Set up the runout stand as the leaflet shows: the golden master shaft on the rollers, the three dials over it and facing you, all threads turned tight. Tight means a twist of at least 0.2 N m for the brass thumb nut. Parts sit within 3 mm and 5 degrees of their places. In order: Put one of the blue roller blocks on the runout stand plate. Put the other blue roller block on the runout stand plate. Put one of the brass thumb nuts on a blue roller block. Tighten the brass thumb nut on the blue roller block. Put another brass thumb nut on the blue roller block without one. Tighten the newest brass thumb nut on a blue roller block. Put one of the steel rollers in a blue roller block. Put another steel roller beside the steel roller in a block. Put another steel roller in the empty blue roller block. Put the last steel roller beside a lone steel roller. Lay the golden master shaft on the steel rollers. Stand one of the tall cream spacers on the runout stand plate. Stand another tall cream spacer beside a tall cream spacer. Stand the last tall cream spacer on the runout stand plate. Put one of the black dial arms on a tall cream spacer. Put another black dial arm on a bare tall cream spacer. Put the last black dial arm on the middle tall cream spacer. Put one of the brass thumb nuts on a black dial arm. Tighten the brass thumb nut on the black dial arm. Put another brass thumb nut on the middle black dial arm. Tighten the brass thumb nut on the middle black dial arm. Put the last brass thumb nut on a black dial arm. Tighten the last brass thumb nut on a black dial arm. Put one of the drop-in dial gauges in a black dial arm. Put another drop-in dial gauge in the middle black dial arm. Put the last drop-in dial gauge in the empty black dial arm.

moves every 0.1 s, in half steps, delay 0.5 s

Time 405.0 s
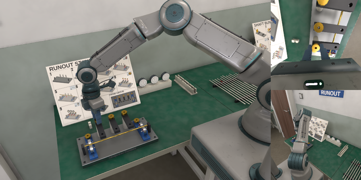C532 R449639410500600500537500407024e527537416

R500498497500622500500e493490471
R500498497500620500500
R500498497499620501500
R499498496499620501500
R499498496500620500500
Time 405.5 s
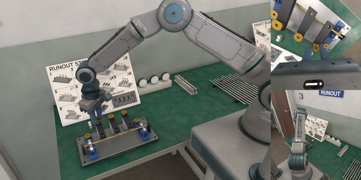C532 R450639410501600500432500427024e524533406

R499498496500620500500
R499498496499622501500
R499498496499622501500
R499498496500620500500
R499498496500612500510
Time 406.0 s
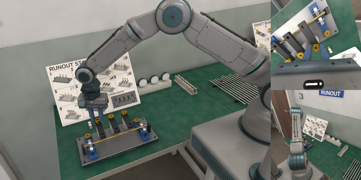C532 R450639410501600500405501530024e522531397

R499498496500570500500
R500500500500526500500
hold
R500500503500492500500
R501500501500450500500
